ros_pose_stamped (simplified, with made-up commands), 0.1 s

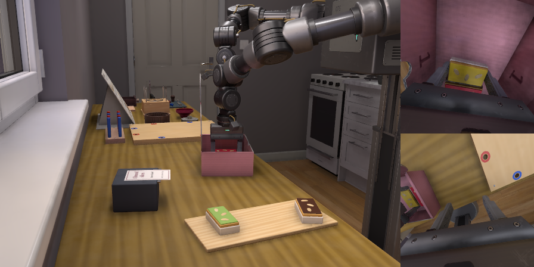R 477 -270 945, 1 0 -100, -10 -99 0, 70. L 512 -35 816, 0 0 -100, 99 -11 0, 77. Camera 741 1196 1206, -11 -97 -23, -99 11 0
right_pose: {position: {x: 0.4765, y: -0.2698, z: 0.9452}, orientation: {x: -0.999, y: 0.051, z: -0.002, w: 0.000}}
right_gripper: {position: 0.0697}
left_pose: {position: {x: 0.5122, y: -0.0351, z: 0.8164}, orientation: {x: -0.745, y: -0.668, z: 0.000, w: 0.000}}
left_gripper: {position: 0.0773}

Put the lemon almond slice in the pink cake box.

right_pose: {position: {x: 0.4765, y: -0.2695, z: 0.9452}, orientation: {x: -0.999, y: 0.051, z: -0.002, w: 0.000}}
left_pose: {position: {x: 0.5127, y: -0.0365, z: 0.8161}, orientation: {x: -0.744, y: -0.668, z: -0.001, w: -0.001}}
left_gripper: {position: 0.0973}
